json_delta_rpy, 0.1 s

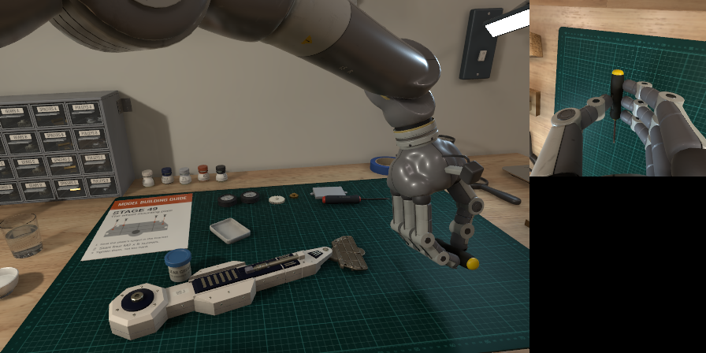R 842 -222 81, 9 -34 -94, -77 57 -28, 14, tips 0 -21 176, 30 16 178, 0 16 178, -30 16 178. Camera 301 -308 396, 70 61 -37, 64 -77 -4

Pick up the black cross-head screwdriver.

{"arm": {"position": {"x": -5.4, "y": 7.6, "z": 4.6}, "rotation": {"roll": -2.9, "pitch": 1.7, "yaw": 1.5}, "grip": 0.00}}
